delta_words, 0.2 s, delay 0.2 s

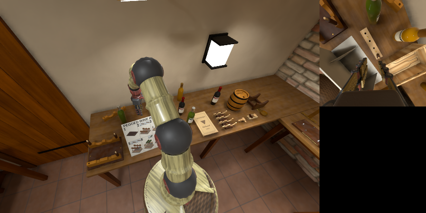R -158 817 645, 4 100 -1, 19 1 98, 36. Base. Camera 1868, 0 76 65, 100 0 0

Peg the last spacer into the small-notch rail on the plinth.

R right 30 down 82 away 27 tipaway 1 cw 2 tipleft 2 B500500500
